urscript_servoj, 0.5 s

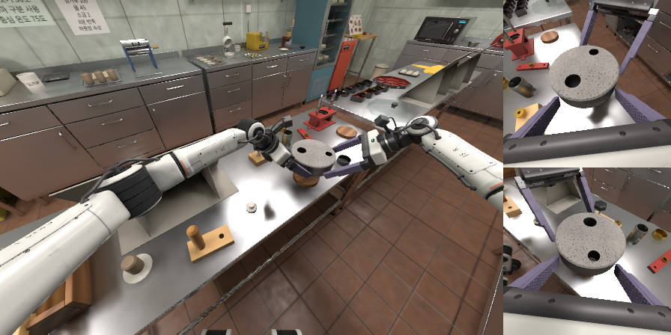R joints 61 49 -55 60 -71 72 -70, 614 -292 115, 27 65 -71, 93 -38 0, 128. L joints 69 1 -72 56 -102 49 -22, 615 -167 116, 27 -66 -70, -93 -38 0, 128. Torso joints 336. Base. Head 0 45. Camera 154 -1 548, 71 0 -71, 0 -100 0
servoj([1.0594, 0.8588, -0.9574, 1.0435, -1.2364, 1.2538, -1.2183]) # right
rq_move(0) # right
servoj([1.2051, 0.0135, -1.2499, 0.9832, -1.7875, 0.8591, -0.3773]) # left
rq_move(0) # left
set_torso([0.336])
set_base([0.000, 0.000, 0.0000])
set_head([0.0014, 0.7817])

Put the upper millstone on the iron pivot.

servoj([1.1257, 0.8997, -0.9346, 1.2147, -1.2162, 1.2699, -1.0573]) # right
rq_move(6) # right
servoj([1.2874, 0.0518, -1.1872, 1.0735, -1.6982, 0.9411, -0.4061]) # left
rq_move(6) # left
set_torso([0.337])
set_base([0.000, 0.000, -0.0001])
